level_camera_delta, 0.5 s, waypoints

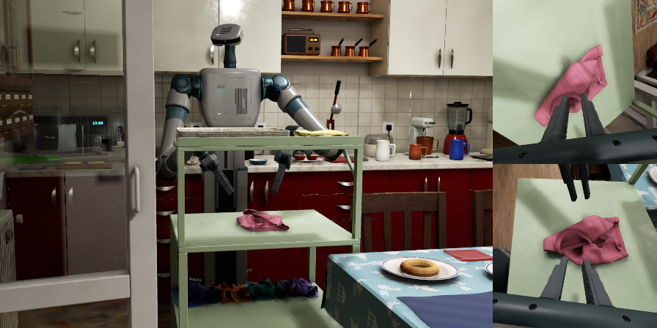R -63 376 2227, 57 82 -8, -7 -5 -100, 30. L 117 371 2224, -33 85 -40, -6 -44 -89, 23. Base. Camera 1301, 0 12 99, 100 -1 0

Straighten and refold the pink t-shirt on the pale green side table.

R491532524553548501500 L495523466484530457500 B500500500
